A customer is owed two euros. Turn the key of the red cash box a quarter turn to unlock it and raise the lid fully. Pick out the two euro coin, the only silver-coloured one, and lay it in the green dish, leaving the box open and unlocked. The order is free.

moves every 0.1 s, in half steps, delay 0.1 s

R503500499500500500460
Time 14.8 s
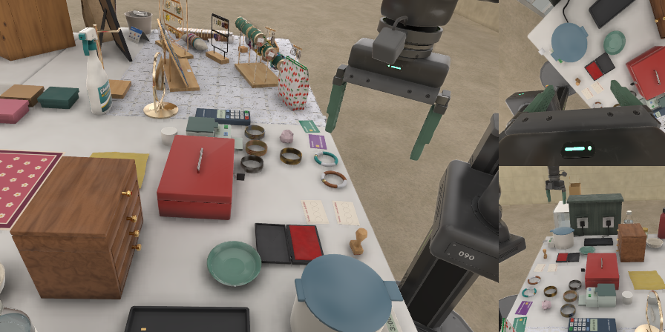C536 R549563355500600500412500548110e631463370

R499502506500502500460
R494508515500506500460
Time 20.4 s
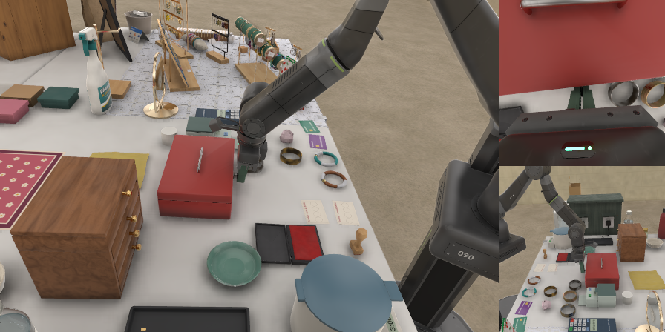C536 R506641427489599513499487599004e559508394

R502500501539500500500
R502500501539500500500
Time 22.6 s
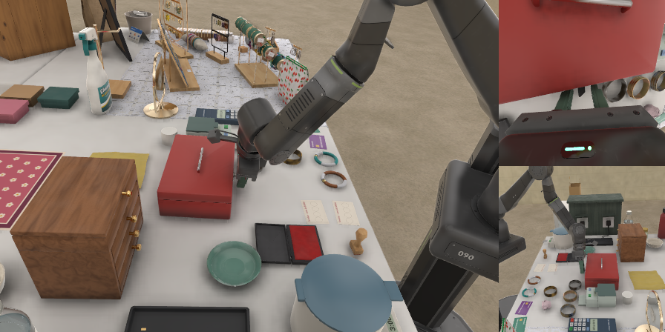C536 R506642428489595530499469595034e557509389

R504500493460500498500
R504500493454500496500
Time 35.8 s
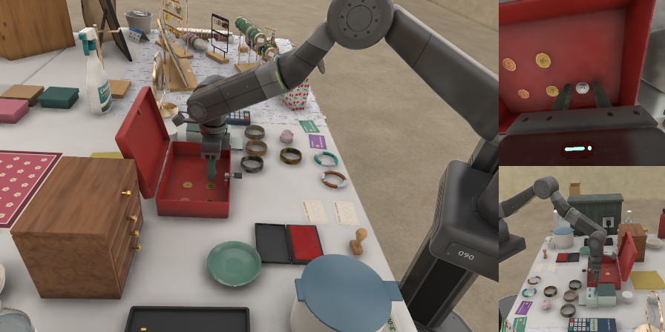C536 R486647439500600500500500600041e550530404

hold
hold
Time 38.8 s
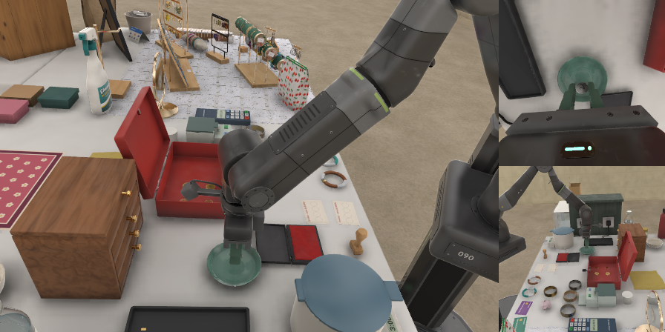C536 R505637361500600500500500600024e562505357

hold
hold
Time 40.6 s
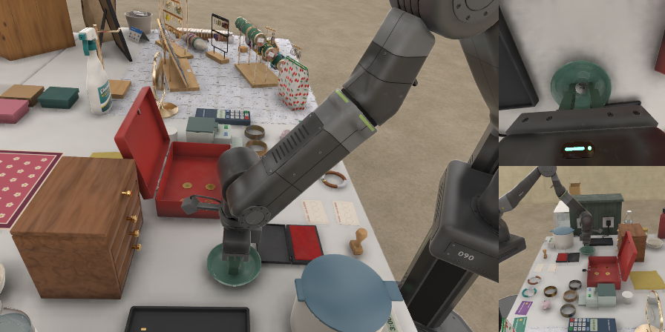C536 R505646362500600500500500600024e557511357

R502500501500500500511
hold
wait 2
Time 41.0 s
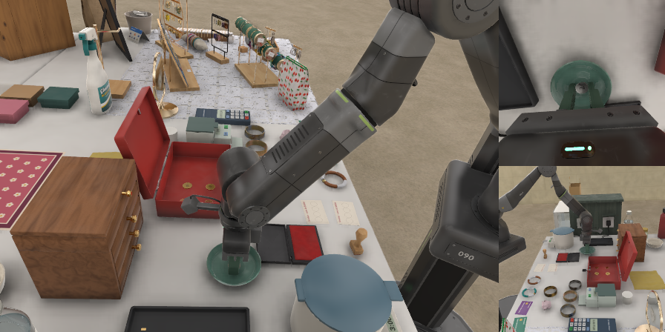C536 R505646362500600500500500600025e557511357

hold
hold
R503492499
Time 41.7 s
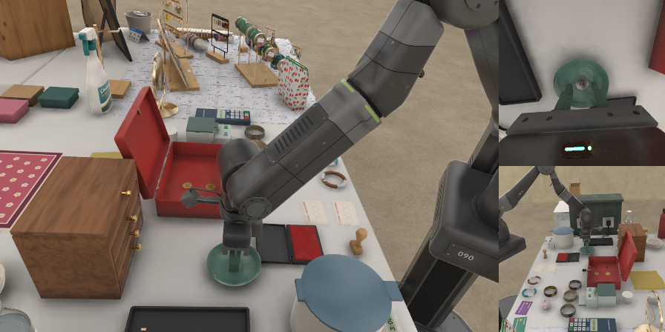C536 R505640362500600500500500600035e559508357

R502412501
R502426501
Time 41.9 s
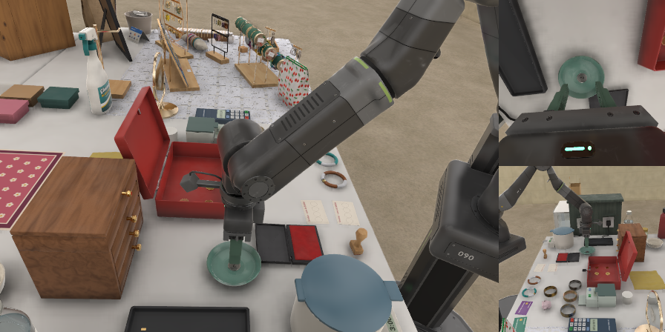C536 R505631362500600500500500600060e563502358

R502450501
R502472501
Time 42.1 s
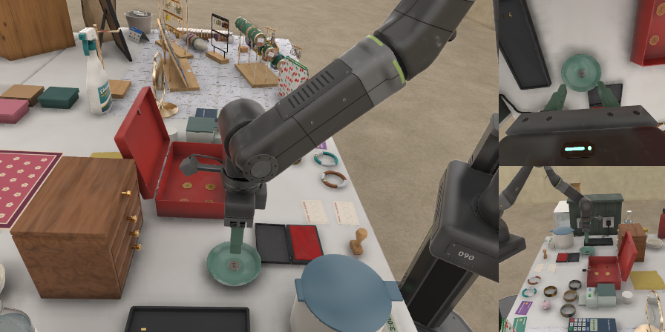C536 R505623362500600500500500600060e568497359

hold
hold
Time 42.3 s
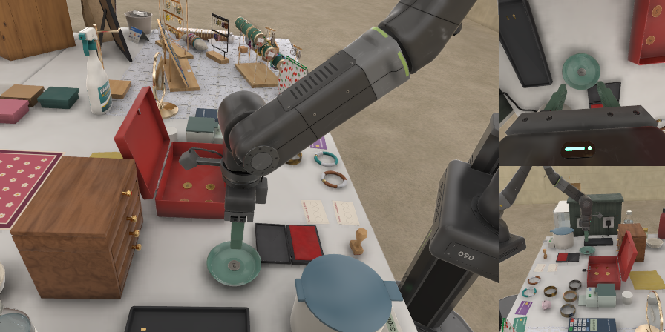C536 R505621362500600500500500600060e569496359

hold
hold
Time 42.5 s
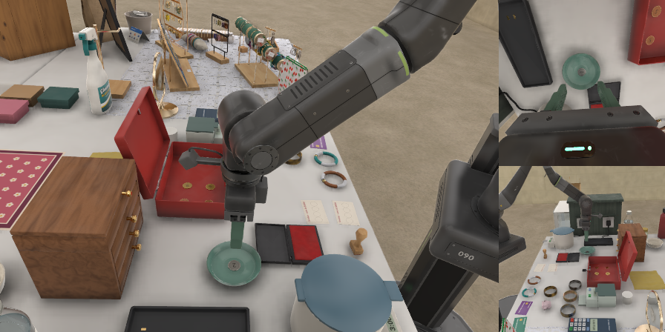C536 R505621362500600500500500600060e569496359

R503498499
hold
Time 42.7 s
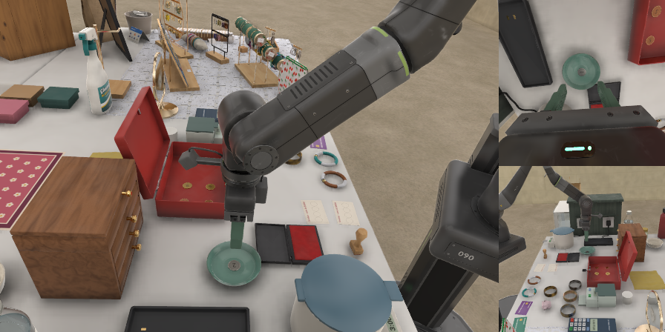C536 R505621362500600500500500600060e569496359

hold
hold
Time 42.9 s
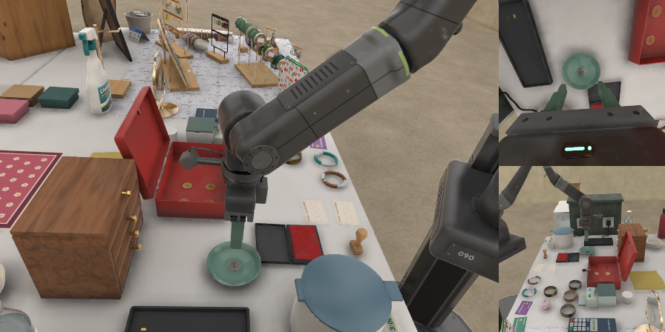C536 R505621362500600500500500600060e569496359

hold
hold
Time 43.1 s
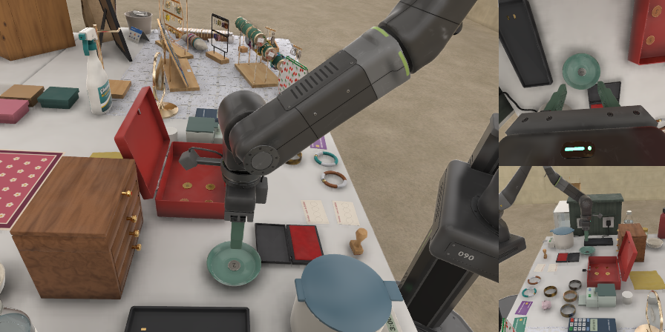C536 R505621362500600500500500600060e569496359

done
